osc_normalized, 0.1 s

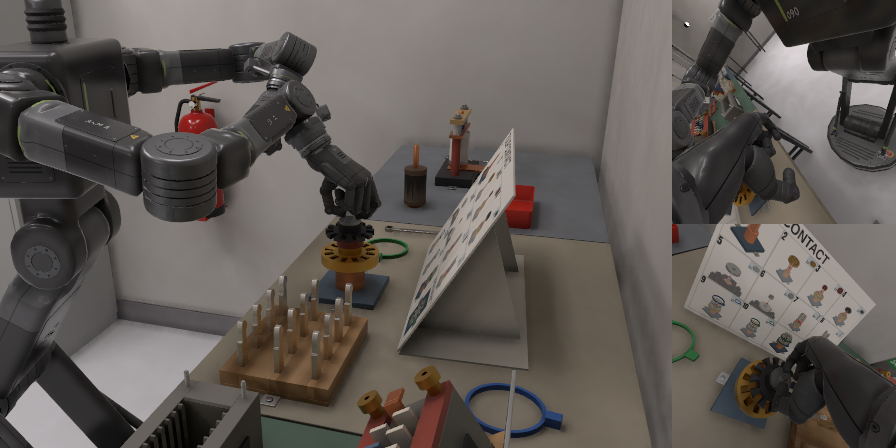R 525 -92 1039, 0 -1 -100, 94 -34 0, 7, tips 17 31 106, 18 61 108, 6 43 71, -9 40 62, -21 40 56. L 342 81 1102, 0 0 -100, 51 86 0, 29, tips 16 -16 107, 16 -78 108, 6 -43 74, -10 -40 66, -21 -39 59. Base. Camera 554 -1136 1430, -5 93 -36, 100 5 -1

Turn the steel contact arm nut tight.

[0.000, 0.000, 0.000, 0.003, 0.005, 0.323, 0.89, 0.000, 0.000, 0.000, 0.000, 0.000, 0.000, 0.000, 0.000, 0.000, 0.000, 0.000, 0.000, 0.000, 0.000, 0.000, -0.001, -0.002, 0.001, 0.000, 0.000, 0.000, 0.38, 0.000, 0.000, 0.000, 0.000, 0.000, 0.000, 0.000, 0.000, 0.000, 0.000, 0.000, 0.000, 0.000, 0.000, 0.000, 0.000, 0.000, 0.000]
